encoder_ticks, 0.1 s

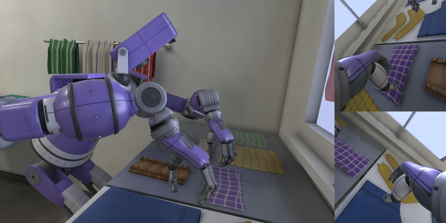R joints 131 92 -84 127 -106 70 -140, 464 -356 884, -1 0 -100, 100 -5 -1, 45, tips 15 17 124, 21 77 125, 4 77 125, -13 78 121. L joints 108 20 -66 104 59 -81 31, 527 -64 843, -4 3 -100, -71 71 5, 42, tips 15 -18 124, 21 -75 125, 4 -76 125, -13 -76 121. Torso joints 261. Base. Camera 503 -798 1157, -22 95 -21, 97 23 6
3537,3095,1096,3489,838,2847,454,45,15,17,124,21,77,125,4,77,125,-13,78,121,3280,2277,1301,3230,2721,1124,2401,42,15,-18,124,21,-75,125,4,-76,125,-13,-76,121,261,0,0,2048

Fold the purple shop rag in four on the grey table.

3534,3123,1099,3476,851,2826,416,45,15,17,124,21,77,125,4,77,125,-13,78,121,3287,2271,1301,3187,2778,1180,2274,42,15,-18,124,21,-75,125,4,-75,125,-13,-76,121,260,0,0,2048
